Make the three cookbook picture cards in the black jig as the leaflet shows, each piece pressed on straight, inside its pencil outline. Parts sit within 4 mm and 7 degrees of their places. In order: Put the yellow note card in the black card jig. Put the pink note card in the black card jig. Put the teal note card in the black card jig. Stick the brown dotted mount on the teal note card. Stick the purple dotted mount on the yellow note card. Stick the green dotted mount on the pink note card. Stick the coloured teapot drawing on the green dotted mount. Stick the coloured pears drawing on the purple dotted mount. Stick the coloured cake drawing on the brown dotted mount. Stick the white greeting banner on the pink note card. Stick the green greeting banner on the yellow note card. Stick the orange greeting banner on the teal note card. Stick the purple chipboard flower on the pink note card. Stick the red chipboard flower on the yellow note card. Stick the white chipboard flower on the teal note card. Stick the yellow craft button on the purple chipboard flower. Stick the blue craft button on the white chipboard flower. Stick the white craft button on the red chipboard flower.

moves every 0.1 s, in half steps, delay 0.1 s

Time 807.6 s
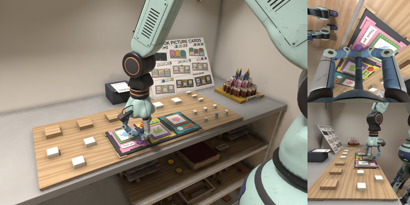C526 R490604397500600500451500587007t500489633i510505633m489506633e528467373

hold
R501510497
R500518496
R498520497t500504497i492497494m507497495
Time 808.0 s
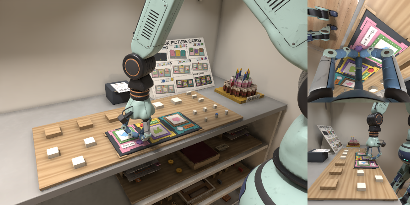C526 R490605396500600500451500587007t500489633i510505633m489506633e528467373

R499518498
R500516500
R500514500
hold
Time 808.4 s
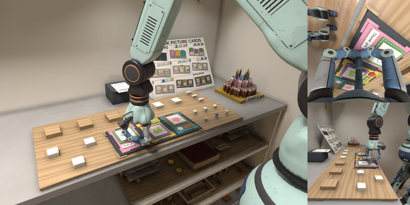C526 R490609396500600500451500587007t500489633i510506632m489506632e525470375

hold
hold
R500502500t500502499i496498498m504499498
R501500502t500501500i499500500m501500500
Rt500498500i502501500m498501500
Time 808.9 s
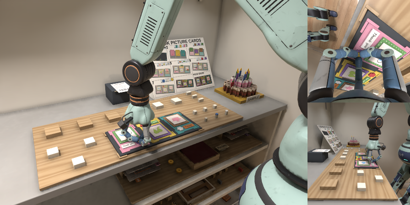C526 R490609396500600500451500587007t500489633i510506633m489506632e525470375

R500500500t500495500i504502500m496502500
Rt500494500i505503500m495503500
Rm497502500
hold
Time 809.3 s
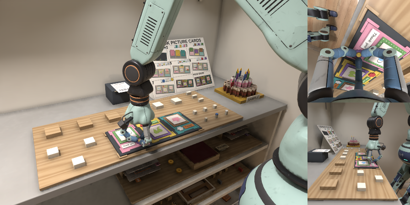C526 R490609396500600500451500587016t500484633i514508632m486508632e525470375

R500494500
R500484500
R500470500
R506458503
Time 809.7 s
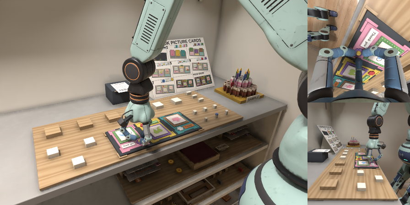C526 R490606396500600500451500587018t500483632i515509633m485509632e527468373

R528450516
R553448531
R574464542
R587486549
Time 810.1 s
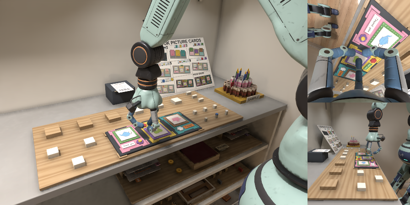C526 R498596401500600500451500587018t500483632i515509633m485509632e534462372

R588498550
R589500552
R589500552
R589500549
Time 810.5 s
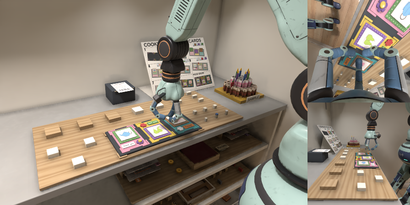C526 R517596412499600500451500587018t500483632i515509633m485509632e544459376

R589500549
R590500551
R590500551
R588500550
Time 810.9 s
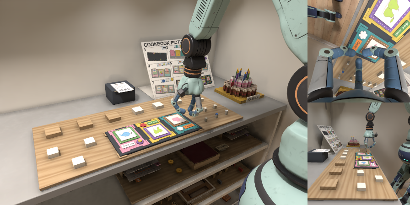C526 R536595424499600500451500587018t500483632i515509633m485509632e553458382

R589502552
R588502550
R590502551
R585506550
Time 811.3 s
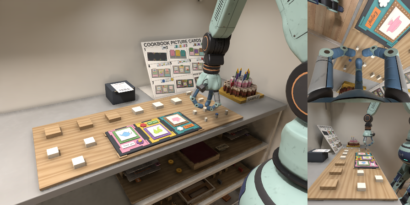C526 R555596435499600500451500587018t500483632i515509633m485509632e561459388

R567516539
R549524529
R525526515
R509524504
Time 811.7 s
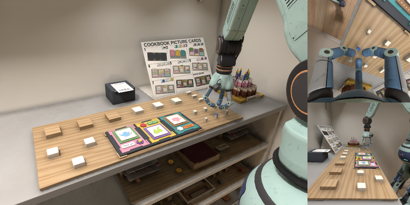C526 R569599443500600500451500587018t500483632i515509633m485509632e568463395

R500516500
R498508501
hold
R500502500
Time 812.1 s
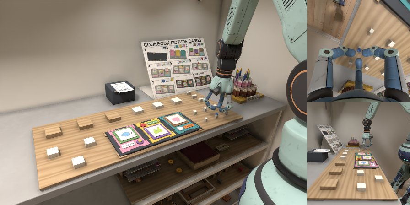C526 R569602443500600500451500587018t500483632i515509633m485509632e568466398

hold
hold
R501512502t500499500i501500500
R500524504
R500528504
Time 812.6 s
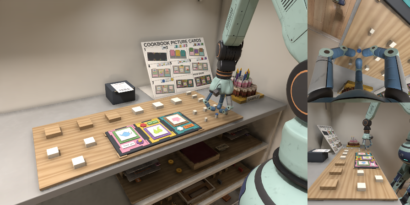C526 R569604444500600500451500587019t500483632i515509633m485509632e568466399

R501522502
R500514500
hold
hold
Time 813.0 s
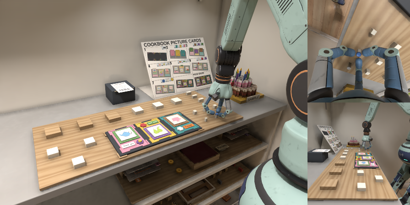C526 R569608444500600500451500587019t500482632i516509633m485509632e568470402

hold
Rt500505500i495498500m504497500
hold
Rt500505500i495498500m504497500
Rt500504500i496497500m504498500
Rt500504500i496497500m504498500
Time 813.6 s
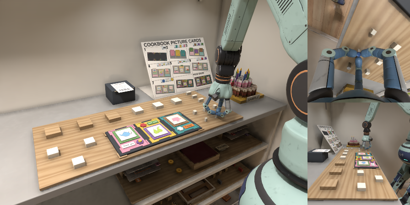C526 R569608444500600500451500587009t500488632i511507633m489506633e568470402

Rt500502500i496497500m504498500
Rt500501499i498499498m502499498
Rt500503497i495497496m505497496
Rt500505496i493496494m507496494
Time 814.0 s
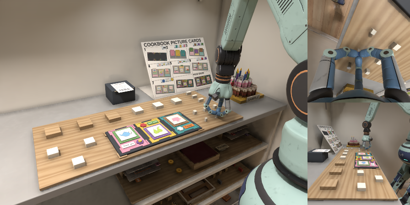C526 R569608444500600500451500587006t500488633i510505634m490506634e568469402

hold
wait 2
R499496498
R499488498
R499472498
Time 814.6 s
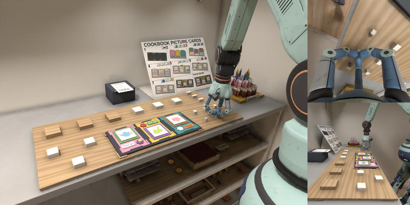C526 R569608444500600500451500587006t500488633i510505633m490506633e568469401

R492458495
R467456480
R438460462
R418476451
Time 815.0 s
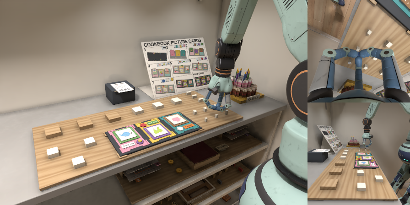C526 R566600442500600500451500587006t500488633i510505633m490506633e567464395

R411492448
R410498446
R412500445
R409502444
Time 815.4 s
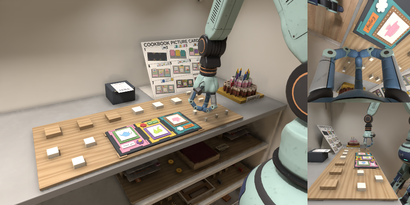C526 R548597431501600501451500587006t500488633i510505633m490505633e558460387

R413506447
R428516457
R449524469
R475526485
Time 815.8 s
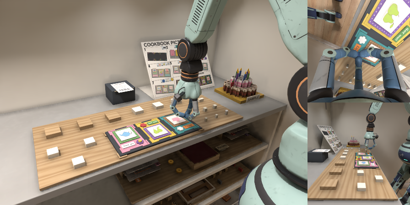C526 R530599419501600501451500587006t500488633i510505633m490505633e549460382

R492522495
R499516498
R500510500
hold
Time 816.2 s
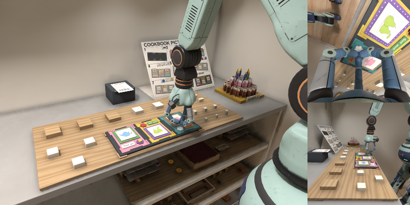C526 R527604417500600500451500587006t500488633i510505633m490505633e546463384

hold
hold
R502510503
R503520505
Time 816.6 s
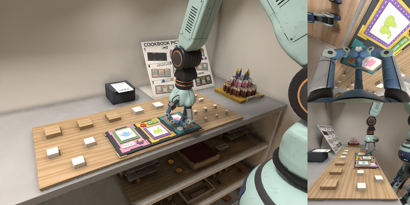C526 R527604417500600500451500587006t500488633i510505633m490505633e546463385

R502522503
R501518502
R500514500
R500512500
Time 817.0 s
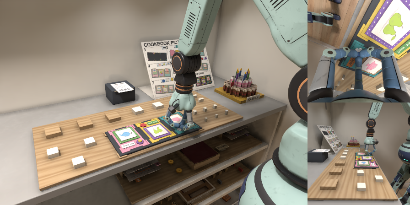C526 R527609418500600500451500587006t500488633i510505633m490505633e544466388

R498508501
hold
hold
R500502500t500502499i496498498m504498498
R500500500t500501500i499500500m501500500
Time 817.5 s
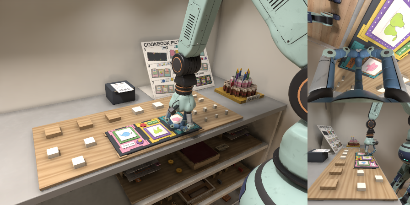C526 R527609418500600500451500587007t500488633i510505633m490505633e544467388

R500500500t500498500i502501500m498501500
Rt500495500i504502500m496502500
Rt500494500i506504500m495503500
hold
Rt500499500i502502500
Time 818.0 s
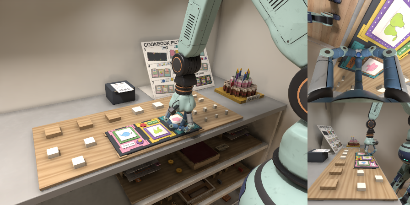C526 R527609418500600500451500587016t500483633i514508633m486507633e544466388

R500498500
R500492500
R500484500
R500468500
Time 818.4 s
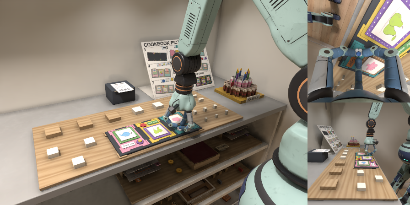C526 R527608418500600500451500587019t500483633i515509633m485508633e544466388

R508454505
R534448519
R563452537
R584470548
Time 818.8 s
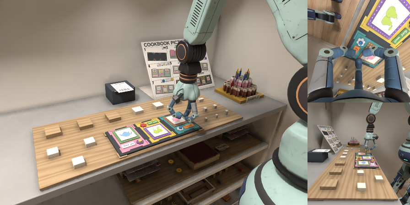C526 R534597422500600500451500587019t500483633i515509633m485508633e552459383

R592488555
R594500556
R596502557
R597500554
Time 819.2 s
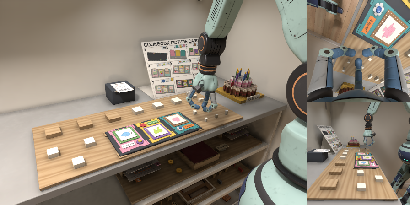C526 R552595433499600500451500587019t500483633i515509633m485508633e560459386

R596500557
R596502557
R594508554
R577516545
